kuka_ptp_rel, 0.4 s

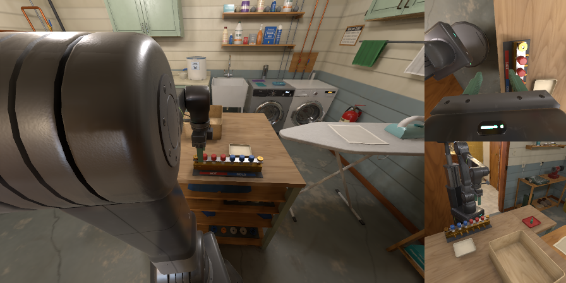R joints 15 1 97 0 82 98, 337 -142 1042, 0 0 -100, 92 -40 0, 60. Torso joints 357. Base. Camera -88 -31 1415, 76 -28 -58, -35 -94 0

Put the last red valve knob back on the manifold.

END
